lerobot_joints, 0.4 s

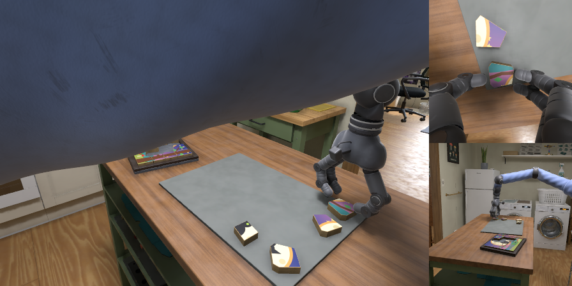R joints 118 46 -124 93 -74 19 60, 820 -395 41, 1 3 -100, 28 96 3, 51, tips 0 -37 161, 15 36 163, -15 36 163. Torso joints 581. Base. Camera 259 -584 403, 60 70 -39, 76 -65 0
{"j1.pos": 118.3, "j2.pos": 45.7, "j3.pos": -124.0, "j4.pos": 93.1, "j5.pos": -74.4, "j6.pos": 19.0, "j7.pos": 60.4, "grip.pos": 34, "thumb_x.pos": 0.0, "thumb_y.pos": -37.5, "thumb_z.pos": 161.5, "index_x.pos": 15.2, "index_y.pos": 36.1, "index_z.pos": 163.0, "middle_x.pos": -15.2, "middle_y.pos": 36.4, "middle_z.pos": 162.7, "t1.pos": 581.1, "forward.pos": 0.0, "left.pos": 0.0, "turn_left.pos": 0.0}

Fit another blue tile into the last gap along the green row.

{"j1.pos": 117.2, "j2.pos": 45.5, "j3.pos": -123.9, "j4.pos": 92.8, "j5.pos": -73.7, "j6.pos": 18.3, "j7.pos": 60.5, "grip.pos": 34, "thumb_x.pos": 0.0, "thumb_y.pos": -37.5, "thumb_z.pos": 161.4, "index_x.pos": 15.2, "index_y.pos": 36.3, "index_z.pos": 163.2, "middle_x.pos": -15.2, "middle_y.pos": 36.5, "middle_z.pos": 163.3, "t1.pos": 581.1, "forward.pos": 0.0, "left.pos": 0.0, "turn_left.pos": 0.0}
